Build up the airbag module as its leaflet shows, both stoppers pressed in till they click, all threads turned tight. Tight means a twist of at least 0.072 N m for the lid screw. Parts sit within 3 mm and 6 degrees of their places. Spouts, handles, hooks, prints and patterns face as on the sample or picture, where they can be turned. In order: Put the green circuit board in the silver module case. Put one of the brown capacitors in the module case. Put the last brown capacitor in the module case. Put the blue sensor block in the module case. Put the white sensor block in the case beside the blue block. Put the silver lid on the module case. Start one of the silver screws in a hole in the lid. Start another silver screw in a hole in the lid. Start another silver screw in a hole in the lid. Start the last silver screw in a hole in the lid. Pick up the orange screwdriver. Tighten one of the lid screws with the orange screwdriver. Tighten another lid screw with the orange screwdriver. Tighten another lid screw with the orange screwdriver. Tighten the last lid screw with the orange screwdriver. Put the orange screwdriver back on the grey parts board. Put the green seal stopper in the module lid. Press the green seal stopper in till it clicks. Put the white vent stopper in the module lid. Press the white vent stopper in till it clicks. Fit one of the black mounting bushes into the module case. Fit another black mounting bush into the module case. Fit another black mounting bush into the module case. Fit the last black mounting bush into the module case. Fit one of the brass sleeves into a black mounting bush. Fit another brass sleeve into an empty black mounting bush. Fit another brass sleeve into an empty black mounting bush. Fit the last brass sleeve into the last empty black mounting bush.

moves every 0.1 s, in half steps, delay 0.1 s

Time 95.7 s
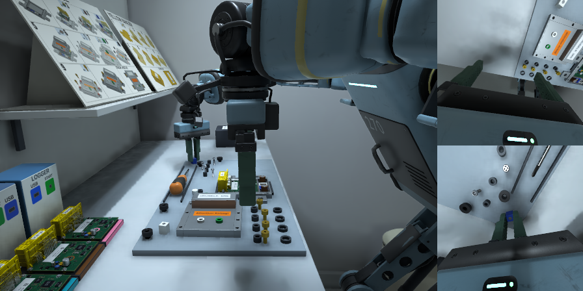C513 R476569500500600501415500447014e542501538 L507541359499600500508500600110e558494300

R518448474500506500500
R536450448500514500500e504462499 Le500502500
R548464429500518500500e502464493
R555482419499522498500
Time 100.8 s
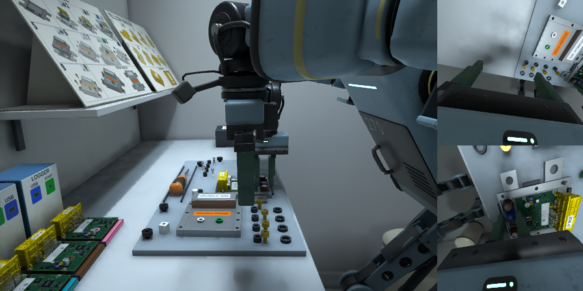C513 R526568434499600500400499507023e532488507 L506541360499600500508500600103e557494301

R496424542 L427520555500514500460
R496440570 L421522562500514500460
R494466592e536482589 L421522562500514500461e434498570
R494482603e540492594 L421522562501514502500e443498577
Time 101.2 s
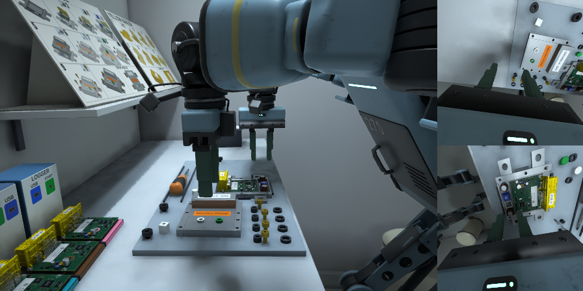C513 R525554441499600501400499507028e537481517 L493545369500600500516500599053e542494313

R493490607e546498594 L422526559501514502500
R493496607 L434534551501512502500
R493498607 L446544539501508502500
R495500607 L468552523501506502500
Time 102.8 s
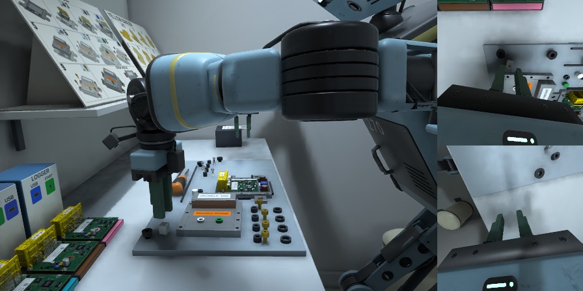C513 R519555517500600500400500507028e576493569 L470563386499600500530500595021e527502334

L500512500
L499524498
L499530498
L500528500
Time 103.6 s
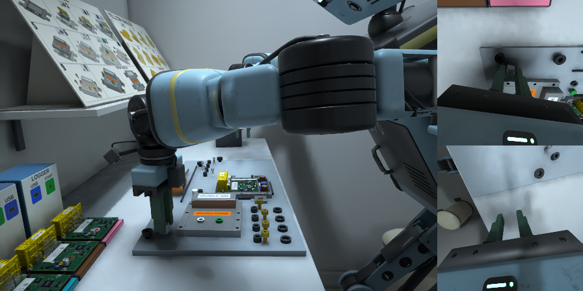C513 R519555517500600500400500507028e576492568 L470570386499600500530500595021e527505334

hold
L500500500500500500479
hold
hold
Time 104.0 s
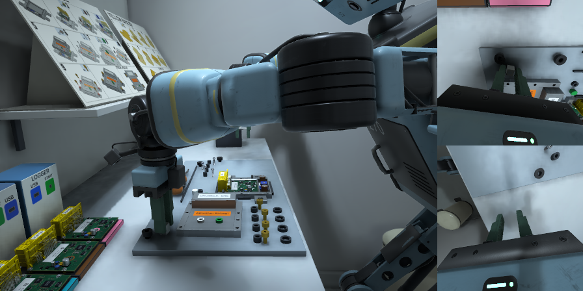C513 R519555517500600500400500507028e576492568 L470570386499600500530500595015e527504334

hold
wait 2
L500480500
L503458503500502500500
L518440519500512500500
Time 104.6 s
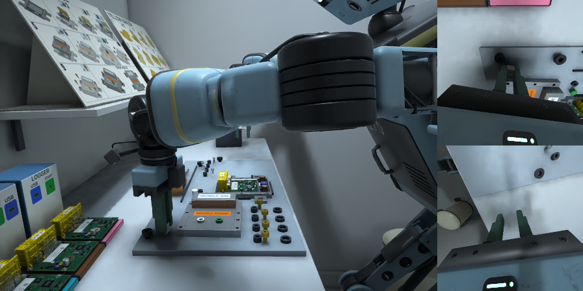C513 R519555517500600500400500507028e576492568 L470569386499600500530500595014e527504334

L537440535500522500500
L556456552500536500500
L569476564499548498500e496482512
L573488569499552498500e493482520
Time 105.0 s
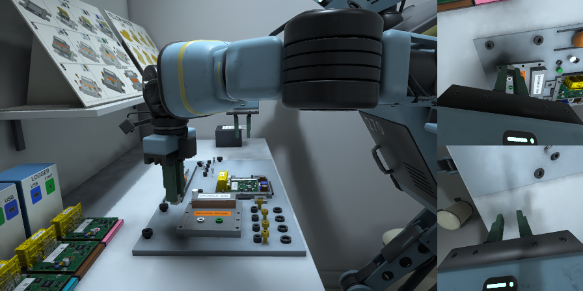C513 R519555517500600500400500507028e576492568 L477557394498600501545500589014e528499334

L574494571500550500500
L574496571500550500500
L574498571500550500500
L573500569500550500500
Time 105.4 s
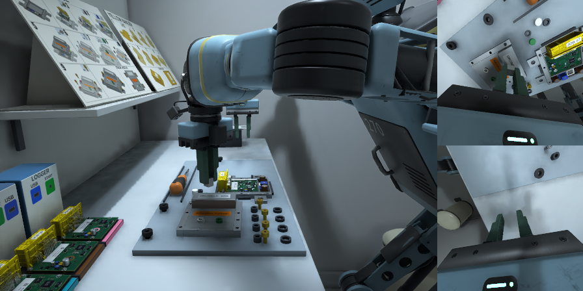C513 R519555517500600500400500507028e576493569 L493555409499600500576501565014e526496339

L574502571499550498500e487492545
L574504571499550498500
L570506568502550499500
L566510563502548499500
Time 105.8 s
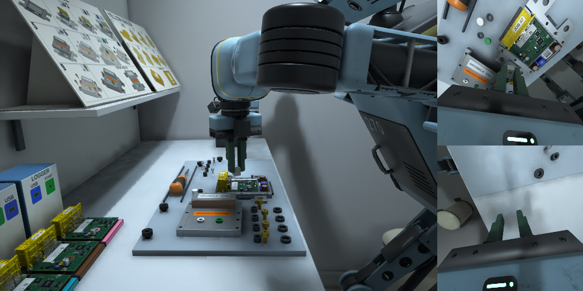C513 R519555517500600500400500507028e576492568 L509556425499600499595501531014e523495349

L560510557500544500500
L544512543500534500500
L527516526502524499500
L517528517
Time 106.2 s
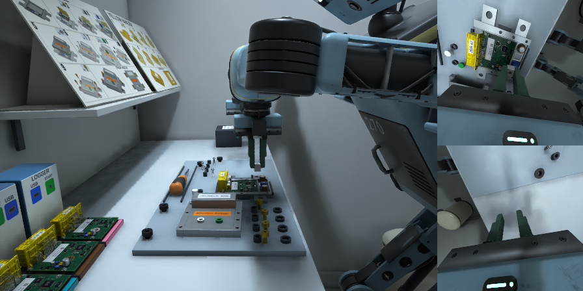C513 R519555517500600500400500507028e576492568 L522558437499600500600501499014e520497360

L514538514500502500500e497516520
L510532509e498510511
L503518503
L500508500
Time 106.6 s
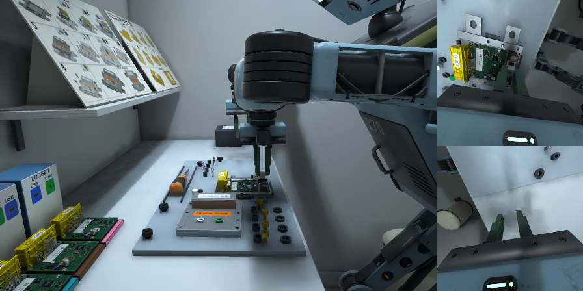C513 R519555517500600500400500507028e576493568 L525565441499600500600501494014e520500364

hold
hold
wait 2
L499502498
L499506498
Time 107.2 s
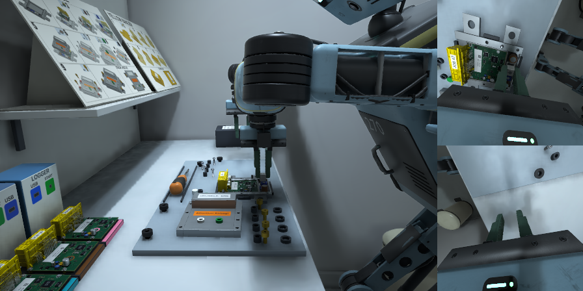C513 R519555517500600500400500507028e576492568 L525566441499600500600501494014e520501364

L502508499
L502510499
L502510499
L500510500
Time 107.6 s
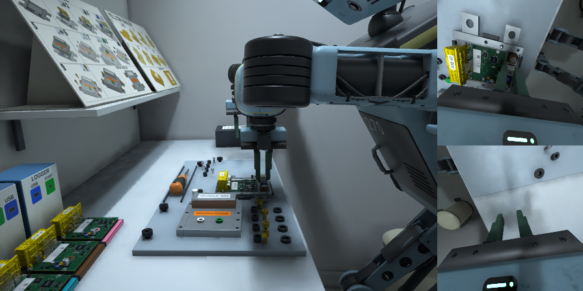C513 R519555517500600500400500507028e576492568 L525568440499600500600501494014e520501364

L500510500
L500510500
L500506500
hold
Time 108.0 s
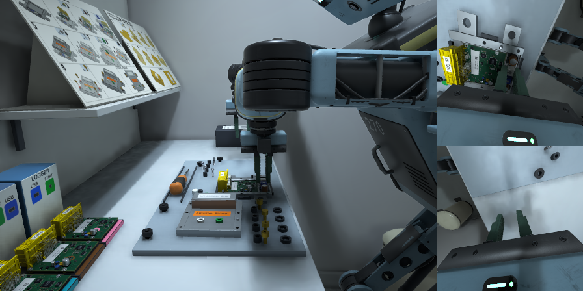C513 R519555517500600500400500507028e576492568 L525570440499600500600501494014e520503364

hold
L500502500500500500510
L500502500500500500509
hold
hold
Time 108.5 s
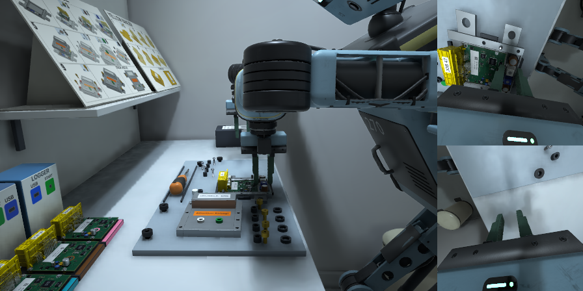C513 R519555517500600500400500507028e576492568 L525570440499600500600501494023e520503364

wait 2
L500478500
L497456497500500500540
L483438483500502500540
L468432467500502500540e507462463
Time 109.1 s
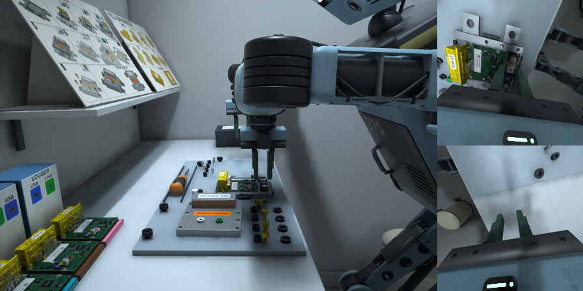C513 R519555517500600500400500507028e576492568 L525565440499600500600501494031e520501363

L451448448500502500540e510472447
L437470434500502500540e512488436
L430488428499502498535e513500433
L430498426499502498500e515506437
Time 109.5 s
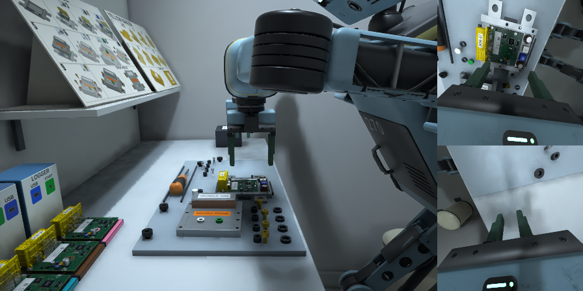C513 R519555517500600500400500507028e576492568 L517555431499600500600501492081e522495352

L430508428500502500500e515512443
L434512431501504502500e515510449
L444516442
L458518456
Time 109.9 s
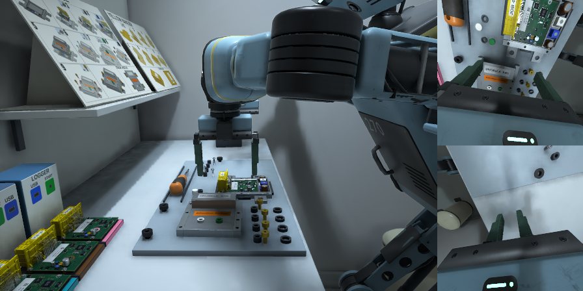C513 R519555517500600500400500507028e576493569 L500555413499600501599501490109e526497339

L476518475498500501500
L490514491
L497508499
hold
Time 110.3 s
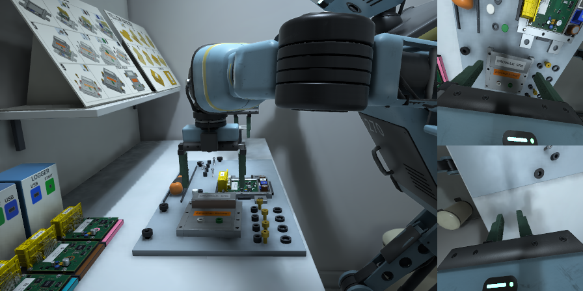C513 R519555517500600500400500507028e576493569 L494558407499600500599501489109e527499336

hold
hold
hold
L500514500
L500530500
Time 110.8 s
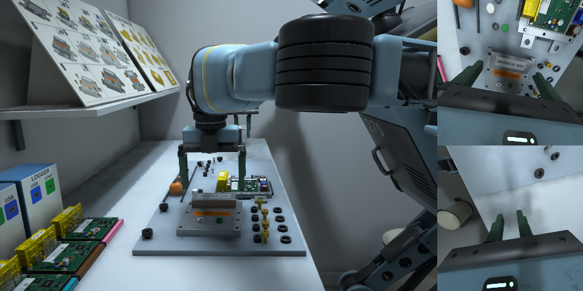C513 R519555517500600500400500507028e576493569 L494559407499600500599501490109e527500336

L500540500
L500538500
L500530500
L500518500
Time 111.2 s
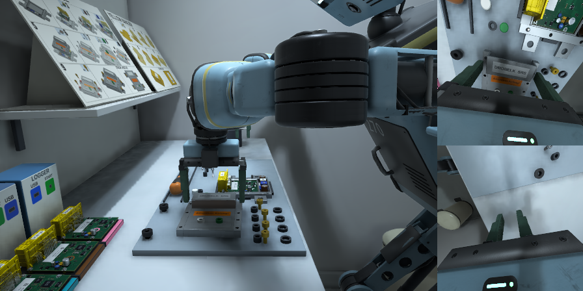C513 R519555517500600500400500507028e576493569 L494567407499600500599501490109e526504336

L501508502
hold
L500500500
L500500500500500500460
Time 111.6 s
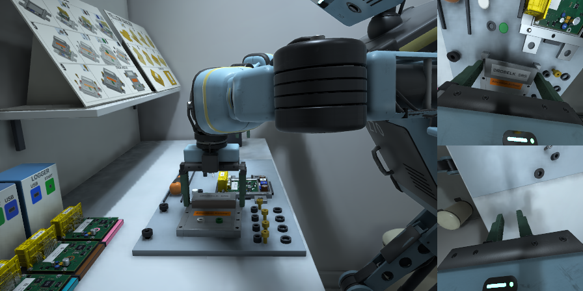C513 R519555517500600500400500507028e576493569 L494569407499600500599501490109e526505336

L500500500500500500460
L500500500500500500460
L500500500500500500460
L500500500500500500490
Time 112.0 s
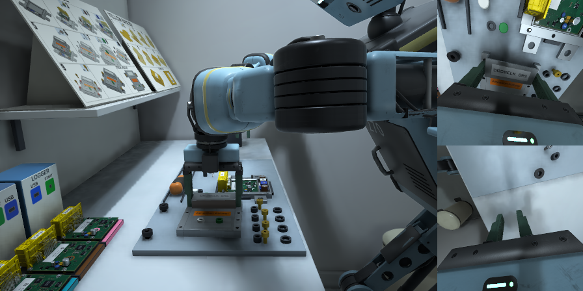C513 R519555517500600500400500507028e576493569 L494569407499600500599501489094e526505336

L500500500500500500490
L500500500500500500490
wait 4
L500480500e502484499
L500458500e503470501
L500438504
L503432507500496500500
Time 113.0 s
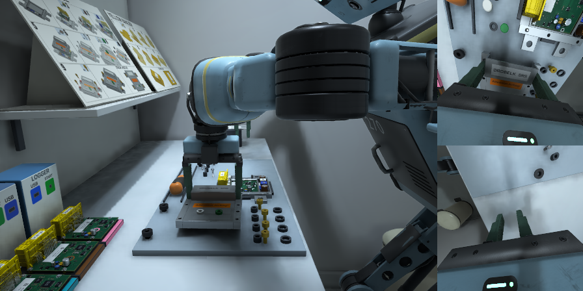C513 R519555517500600500400500507028e576492568 L494565407499600501599501490094e526502336

L504448518499480498500
L509470529499460498500
L510484539498444501500
L512490543498434501500e489484534
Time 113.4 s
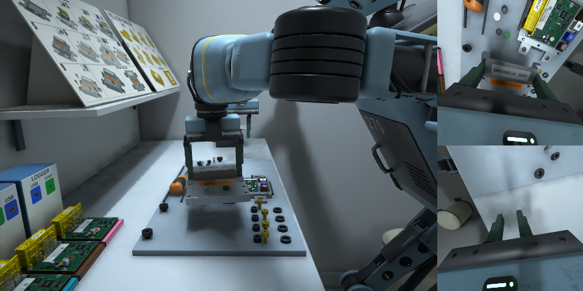C513 R519555517500600500400500507028e576492568 L495554412500600501599500511094e526497339

L513494546500430500500e491484538
L514494548500430500500e491486540
L515494550500430500500
L514500548500430500500
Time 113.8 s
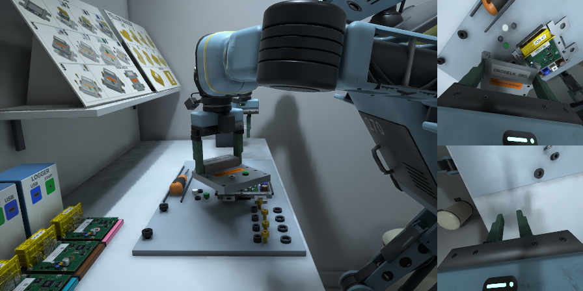C513 R519555517500600500400500507028e576493568 L498552422499600501580500560094e523494347

L514502548500428500500
L514504548500428500500
L512506543499430498500e496494540
L511508534499436498500e498488535
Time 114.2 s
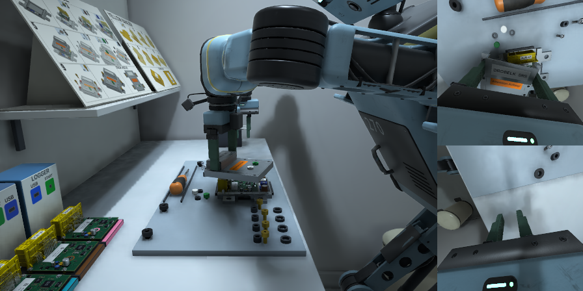C513 R519555517500600500400500507028e576493568 L501553433499600501537500593094e521494357

L507506525500454500500e498496524
L506508517500474500500e498502518
L504524511500488500500
L504534511
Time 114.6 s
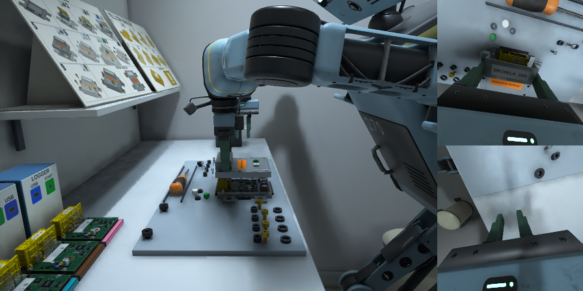C513 R519556517500600500400500507028e576493568 L502555438499600500509500600094e521493362

L502530506
L501518502
L500508500
L500502500499500498500
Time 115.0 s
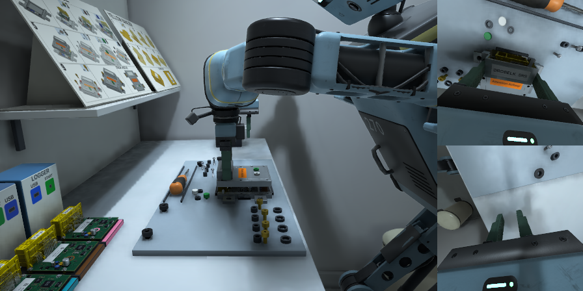C513 R519555517500600500400500507028e576493568 L502561439499600500507500600094e520496364

L500498500
hold
hold
L502500499
L502504499
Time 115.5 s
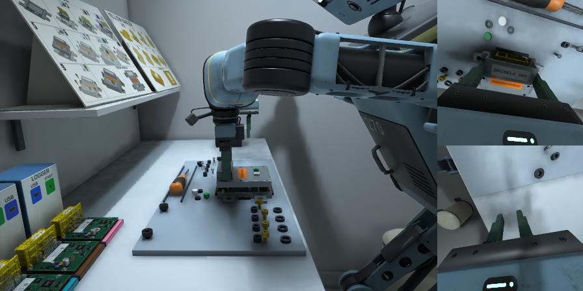C513 R519555517500600500400500507028e576493568 L502562439499600500507500600094e520496364

L500508500
L500510500
L500510500
L502510499
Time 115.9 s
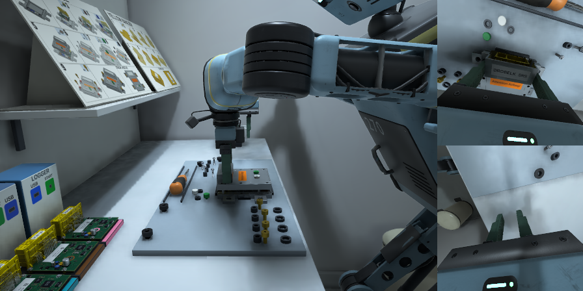C513 R519555517500600500400500507028e576493568 L502564439499600500507500600094e520497364

L502508499
L500508500
L500506500
hold
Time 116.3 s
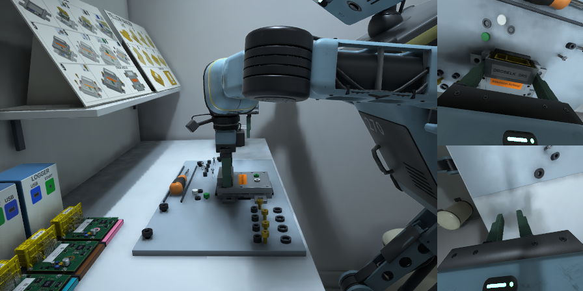C513 R519555517500600500400500507028e576493568 L502566439499600500507500600094e520499364

hold
L500502500500500500510
L500502500500500500507
hold
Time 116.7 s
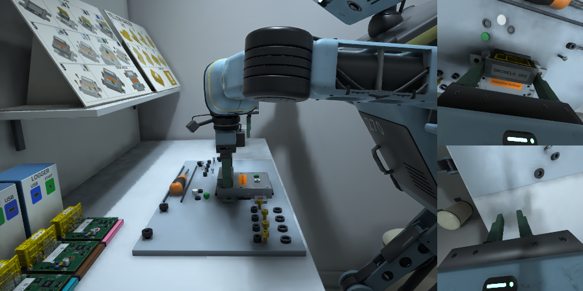C513 R519555517500600500400500507028e576493568 L502566439499600500507500600097e520499364

hold
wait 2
R487496488502484499493 L500480500
R471492473502464499500 L500456496
R448490453500436500500 L500440477e505462474
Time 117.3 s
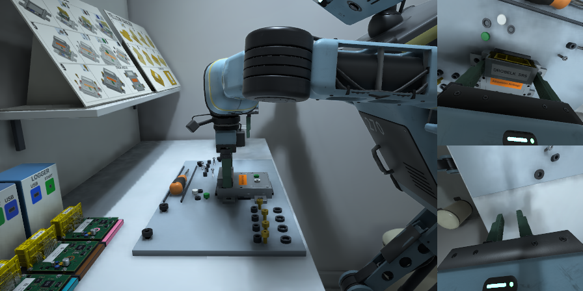C513 R518555516500600501400500502024e575492568 L503565439499600500507500600101e520498364

R433492440500412500500 L501438451e511460451
R425500432500400500500e419492438 L502452425e516472423
R426506434499402498500e425498436 L504476407e519488409
R440508448500418500500 L503486401e525492407
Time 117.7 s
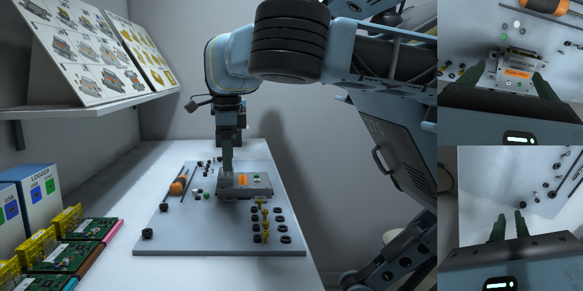C513 R505554504500600501417501444021e560490557 L503553429499600500507500600101e522491354

R461518463500436500500 L506496397e531500405
R474520476498460501500 L504496398e537504405
R484524485500482500500 L504498398e542504412
R491522493 L505500400
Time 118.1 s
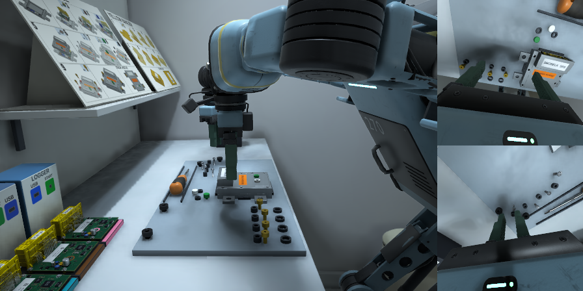C513 R495557495500600501453501412021e550491547 L504551407499600500507500600101e529491333

R497518497 L505500400
R498510501 L504504398
L505506400
R500500500 L505508400e563512434
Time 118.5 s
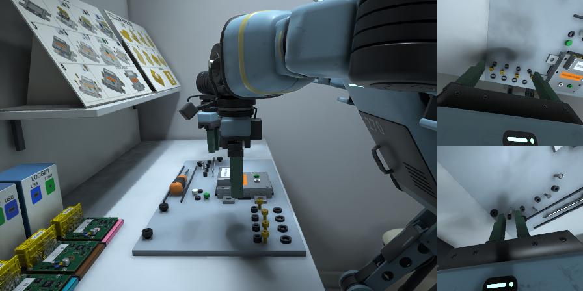C513 R494561494500600501455501411021e548493546 L505551384499600500507500600101e541493315

L504510402
L503512418
L503516439
L502516465
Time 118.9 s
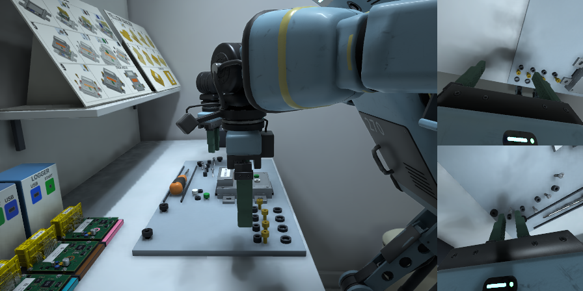C513 R494561494500600501455501411021e548494546 L507553363499600500507500600101e555497302

L500512487
L499506496
hold
hold
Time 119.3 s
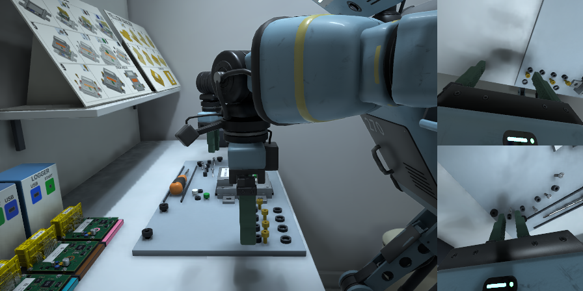C513 R494561494500600501455501411021e548493546 L507556359499600500507500600101e558499299

hold
R500512500
R500522500
R500528500
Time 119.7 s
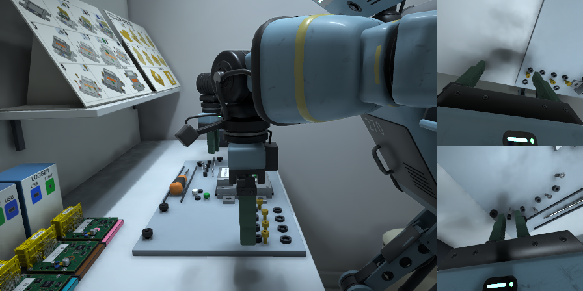C513 R494562494500600501455501411021e548494546 L507556359499600500507500600101e558499299

R500526500
R500518500
R500510500
hold
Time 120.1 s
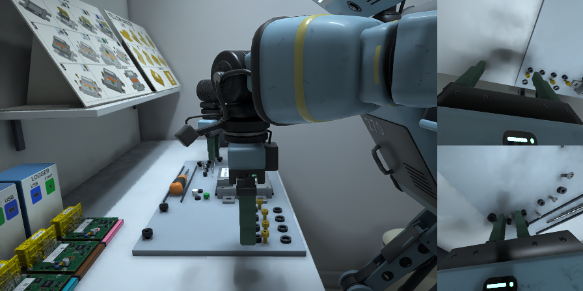C513 R494567494500600501455501411021e548496546 L507556359499600500507500600101e558499300

R500502500
R500500500500500500479
hold
hold
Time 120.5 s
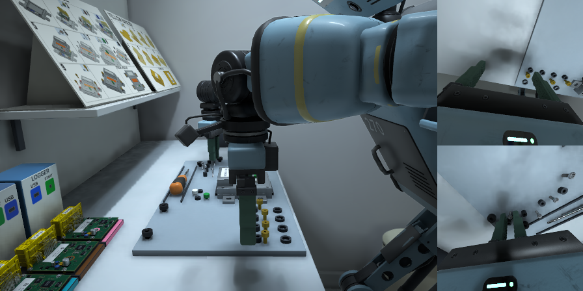C513 R494567494500600501455501411009e547497546 L507556359499600500507500600101e558499300

hold
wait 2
R500480500
R501456497
R505436485498494501500
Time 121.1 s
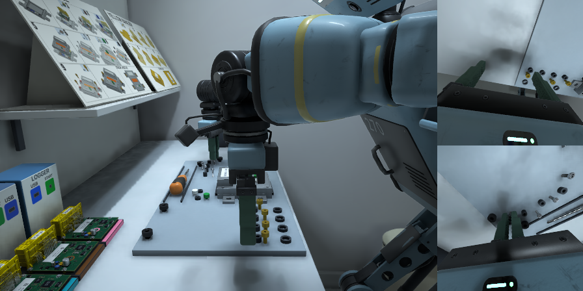C513 R494566494500600501455501411008e548496546 L507556359499600500507500600101e558499300

R510428471500484500500
R522440449500454500500e493468481
R529460429499422498500e486476473 L500502500
R535478416499410498500e478486465
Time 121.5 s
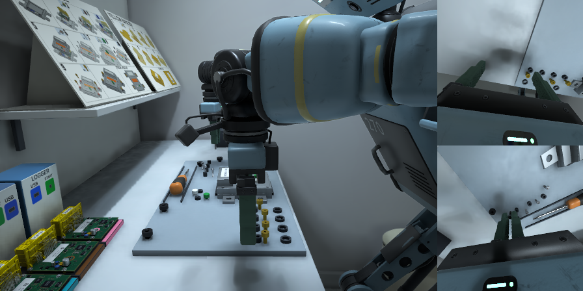C513 R497552487499600501471501404008e548490544 L507556359499600500507500600101e558499300

R538492409500410500500
R540500406500410500500
R537506409499412498500
R533510422499418498500
